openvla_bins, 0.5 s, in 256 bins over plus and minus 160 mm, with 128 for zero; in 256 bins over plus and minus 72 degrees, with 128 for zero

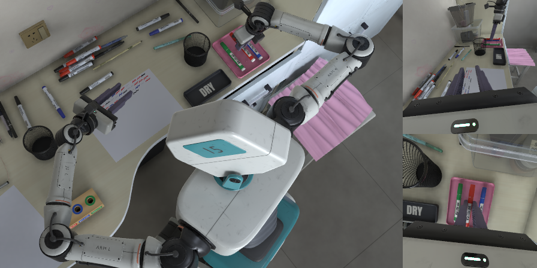R 143 -319 1738, -18 18 97, 80 -55 25, 14. L -249 -136 1548, 49 -56 67, 82 56 -13, 34. Base. Camera 2335, 7 -32 -94

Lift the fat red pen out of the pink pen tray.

103 106 21 131 106 96 0 128 128 128 128 128 128 68 128 128 128
